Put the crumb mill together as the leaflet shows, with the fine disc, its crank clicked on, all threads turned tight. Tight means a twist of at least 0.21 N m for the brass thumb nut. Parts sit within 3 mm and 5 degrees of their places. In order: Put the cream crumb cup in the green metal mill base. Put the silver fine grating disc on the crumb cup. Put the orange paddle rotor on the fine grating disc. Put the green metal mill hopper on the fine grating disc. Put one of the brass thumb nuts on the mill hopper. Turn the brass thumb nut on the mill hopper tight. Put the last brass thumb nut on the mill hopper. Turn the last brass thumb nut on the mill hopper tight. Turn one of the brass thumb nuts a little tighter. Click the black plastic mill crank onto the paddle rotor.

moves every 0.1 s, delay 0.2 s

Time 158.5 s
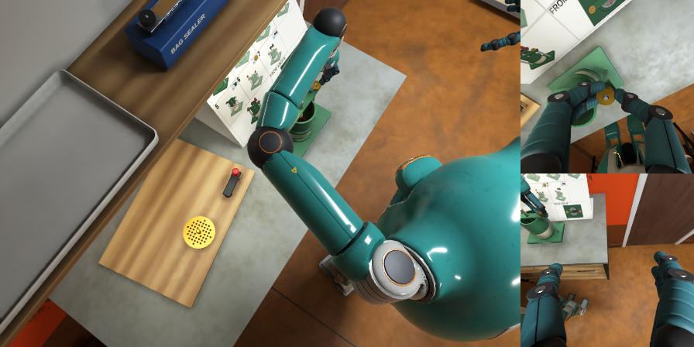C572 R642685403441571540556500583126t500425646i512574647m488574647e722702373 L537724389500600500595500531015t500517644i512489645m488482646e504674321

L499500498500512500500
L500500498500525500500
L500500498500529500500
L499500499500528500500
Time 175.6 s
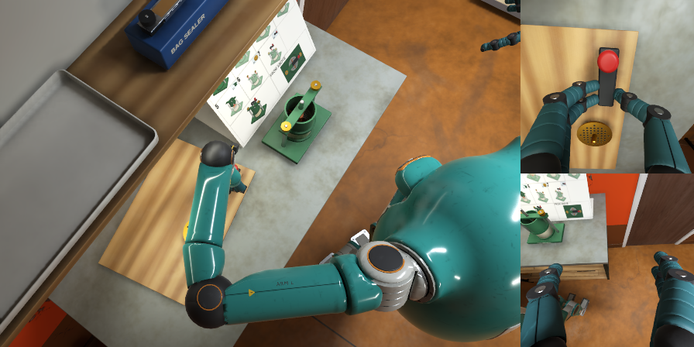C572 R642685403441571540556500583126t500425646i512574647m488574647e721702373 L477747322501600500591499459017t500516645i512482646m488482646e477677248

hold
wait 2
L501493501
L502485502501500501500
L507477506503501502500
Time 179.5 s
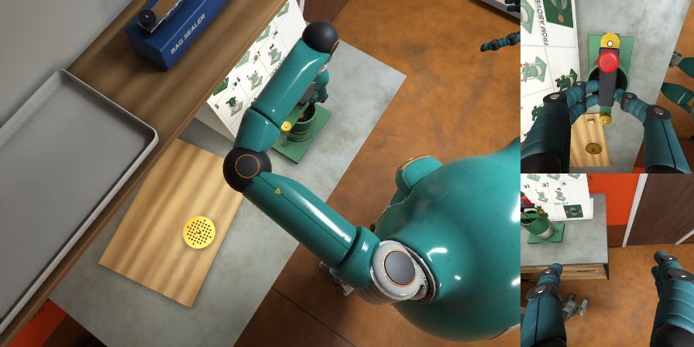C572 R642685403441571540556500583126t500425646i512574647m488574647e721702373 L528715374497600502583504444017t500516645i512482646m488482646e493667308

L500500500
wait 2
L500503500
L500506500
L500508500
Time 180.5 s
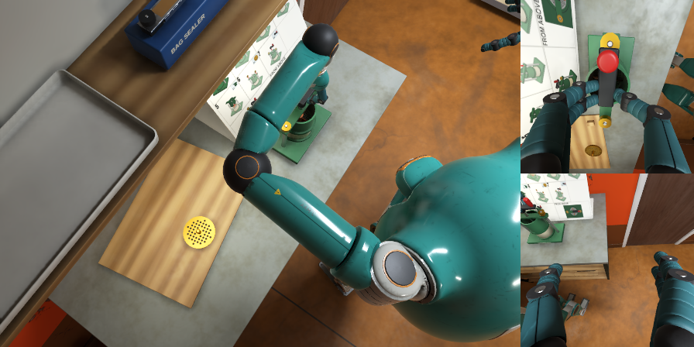C572 R642684403441571540556500583126t500425646i512574647m488574647e722702373 L528717374497600503583504444017t500516644i512482646m488482646e493668308

hold
hold
L499509500
L499504500
L500500500
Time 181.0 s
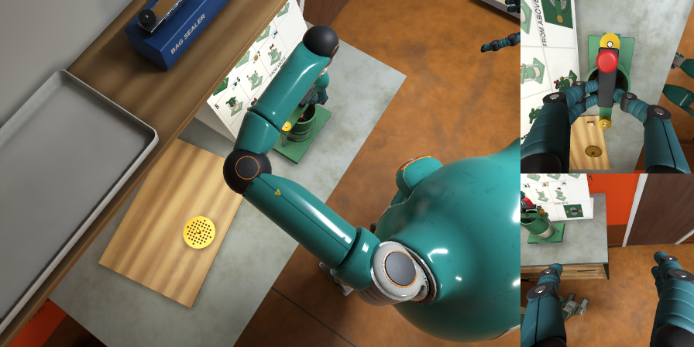C572 R642685403441571540556500583126t500425646i512574647m488574647e722702373 L528717374497600504583505444017t500516644i512482646m488481646e493669308

L500496500
L500493500
L500490500
hold
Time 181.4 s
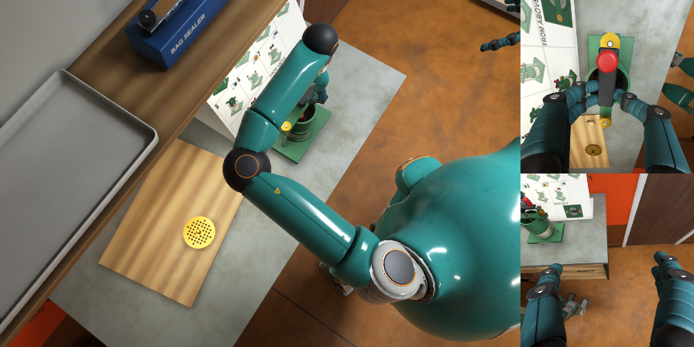C572 R642685403441571540556500583126t500425646i512574647m488574647e721702373 L528716374497600502583504444017t500516644i512482647m488481646e493668308

hold
L500500500
hold
hold
hold
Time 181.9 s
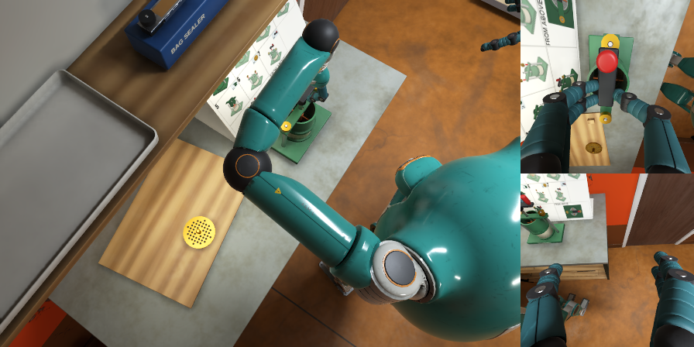C572 R642684403441571540556500583126t500425646i512574647m488574647e722702373 L528714374497600503583504444017t500516644i512482647m488481646e493667308

L500503500
L500506500
L500508500
L500507500
hold
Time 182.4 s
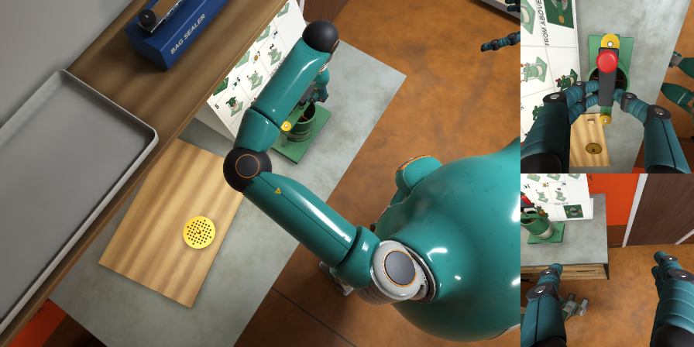C572 R642684403441571540556500583126t500425646i512574647m488574647e722702373 L528715374497600503583504444017t500516644i512482647m488481646e493668308

hold
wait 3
L499502500
hold
hold
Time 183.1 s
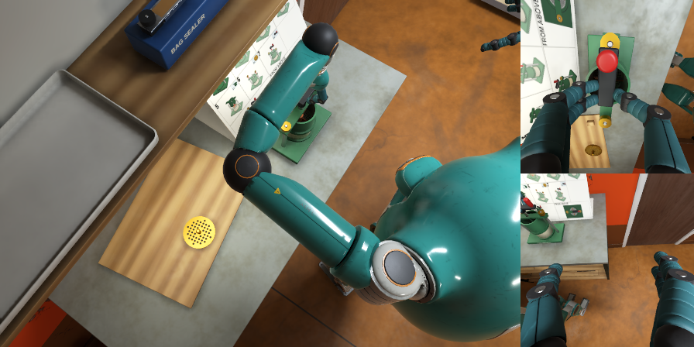C572 R642685403441571540556500583126t500425646i512574647m488574647e722702373 L528717374497600503583504444017t500516644i512482647m488481646e493668308

Lt500484493i500514495m500514495
Lt500501500i500501500m500501500
Lt500501500i500499500m500499500
Lt500502500i500497500m500497500
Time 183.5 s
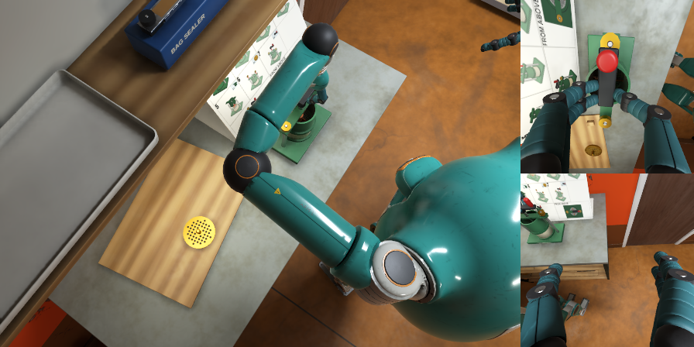C572 R642685403441571540556500583126t500425646i512574647m488574647e722702373 L528717374497600503583504444018t500517644i512481647m488481646e493668308

L500502500t500502500i500496500m500496500
Lt500508500i500492500m500492500
Lt500514500i500490500m500491500
Lt500511501
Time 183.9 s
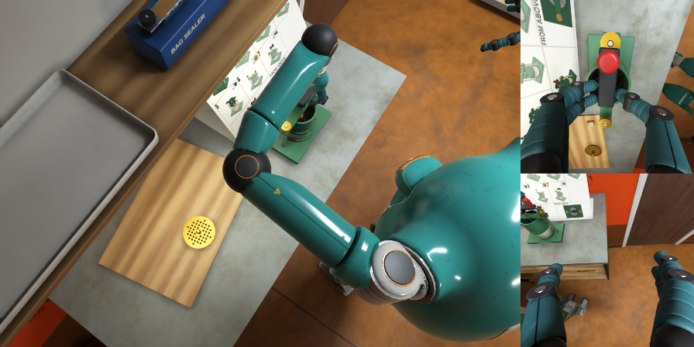C572 R642685403441571540556500583126t500425646i512574647m488574647e722702373 L528717374497600502583504444025t500520645i512478647m488478646e493669308

Lt500506501
hold
L500495500m500499500
L500486500
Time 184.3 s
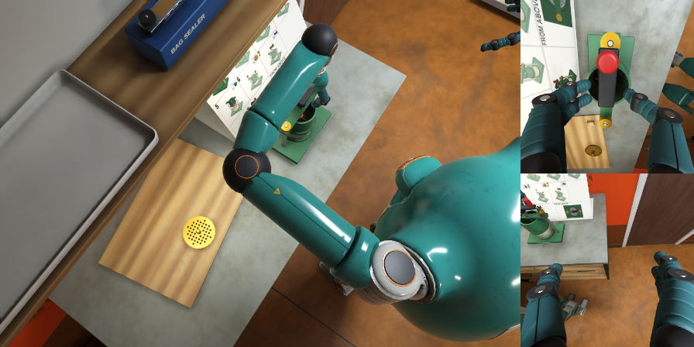C572 R642684403441571540556500583126t500425646i512574647m488574647e722702373 L528717374497600502583504444046t500532646i512469647m488470646e493669308

L502480498
L506480496502500500500
L514481490505500500500t500508500i500492500m500491500
L524481482509500500500t500516500i500483500m500483500
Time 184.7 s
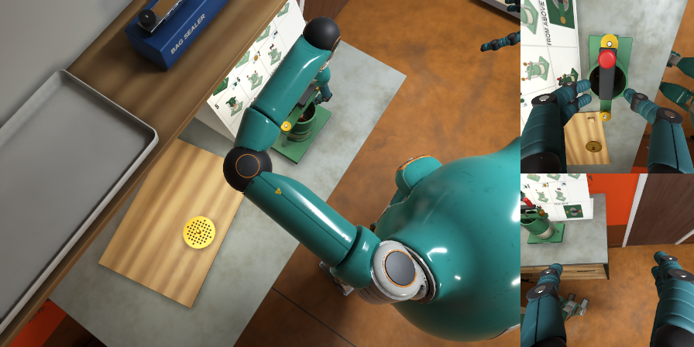C572 R642684403441571540556500583126t500425646i512574647m488574647e722702373 L529711373497600503583504444046t500532646i512469647m488469646e494666308

L531482476513500500500t500518500i500482500m500482500
L535483473515500499500
L536484473515500499500
L533488476513500499500e497488490
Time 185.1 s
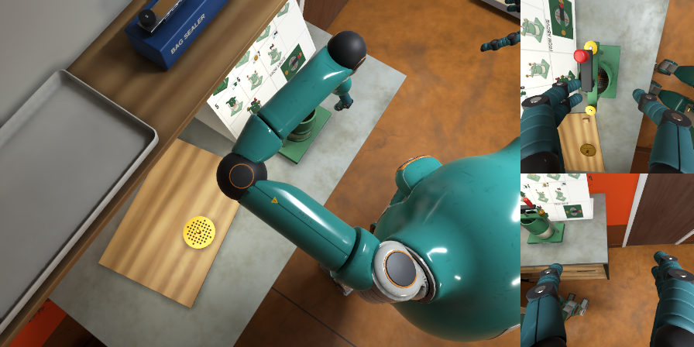C572 R642685403441571540556500583126t500425646i512574647m488574647e721702373 L540703366497598519583513445078t500548646i512453647m488453647e491662303

L527492481510500499500
L519497486506500499500
L511500492503501499500
L504501497
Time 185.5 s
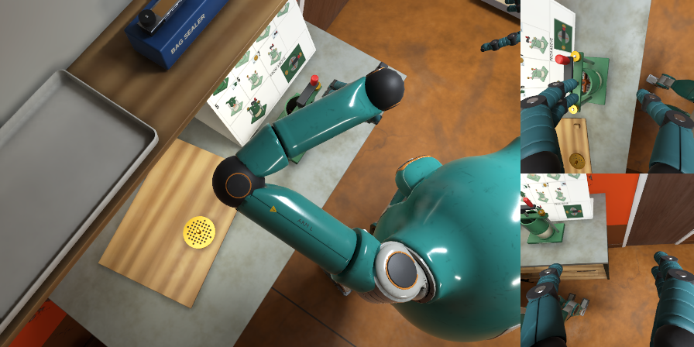C572 R642685403441571540556500583126t500425646i512574647m488574647e721702373 L553698356498593536583522449085t500552646i512450647m488450646e490657299

hold
hold
hold
hold
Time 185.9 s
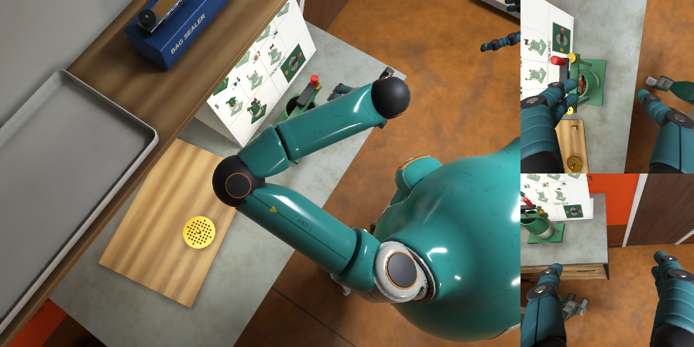C572 R642685403441571540556500583126t500425646i512574647m488574647e721702373 L555698355498593538583522448085t500552646i512450647m488450646e490657299

L500500501
hold
hold
hold
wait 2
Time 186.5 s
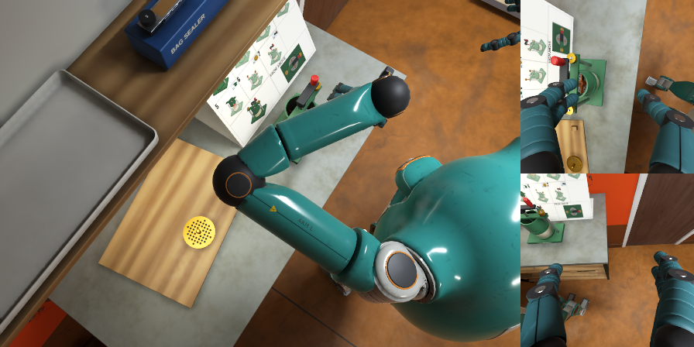C572 R642685403441571540556500583126t500425646i512574647m488574647e721702373 L555698355499593538583522448085t500552646i512450647m488450646e490657299

hold
hold
hold
hold
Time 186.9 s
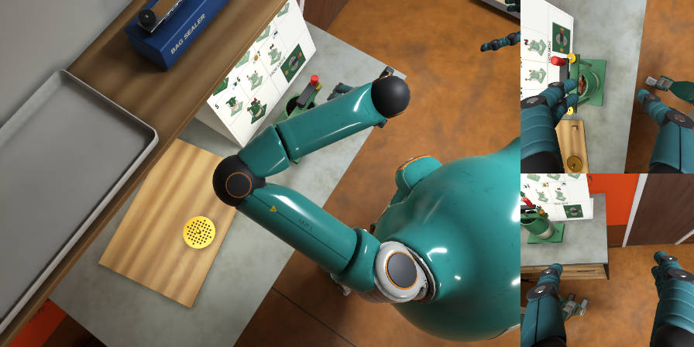C572 R642685403441571540556500583126t500425646i512574647m488574647e722702373 L555698355499593538583522448085t500552646i512450647m488450646e490657299

hold
hold
hold
hold
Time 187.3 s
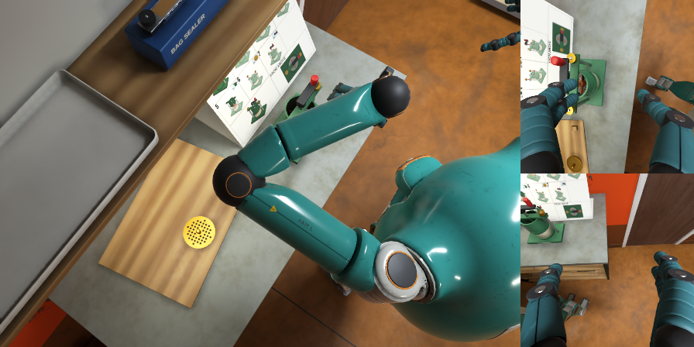C572 R642685403441571540556500583126t500425646i512574647m488574647e722702373 L555698355499593538583522448085t500552646i512450647m488450646e490657299

done
